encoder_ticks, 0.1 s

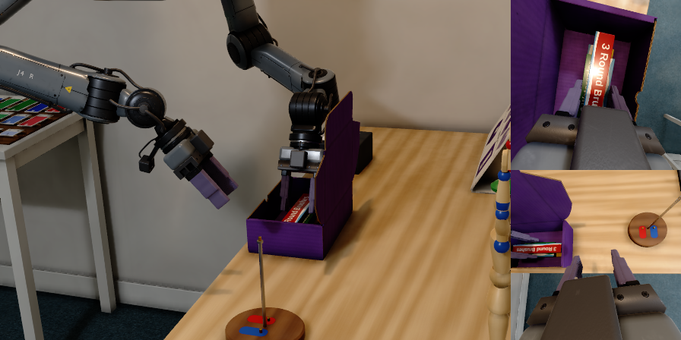R joints -59 31 -6 135 6 -35 20, 245 -263 175, 63 9 -77, 15 -99 0, 56. L joints 4 14 -39 90 -56 -50 6, 306 -23 54, 0 -43 -90, -100 -1 0, 50. Torso joints 689. Base. Camera 809 -1534 730, -34 87 -35, 94 35 -5
1381,2403,1983,3585,2120,1648,2274,56,2094,2207,1603,3070,1410,1479,2116,50,689,0,0,2048

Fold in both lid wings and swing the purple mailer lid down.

1382,2403,1983,3584,2120,1647,2273,56,2092,2206,1625,3114,1342,1455,2175,50,689,0,0,2048
